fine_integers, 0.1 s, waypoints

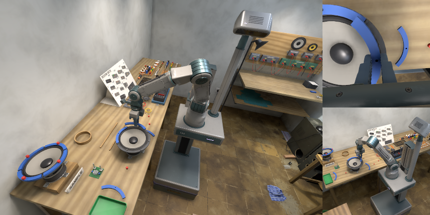R 286 -375 163, 0 0 -100, -100 0 0, 14. Base. Camera 944 -131 848, -78 -11 -62, -22 97 10
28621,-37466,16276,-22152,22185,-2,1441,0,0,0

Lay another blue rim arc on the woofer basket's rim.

25384,-37591,16273,-22154,22220,46,45,90,0,0
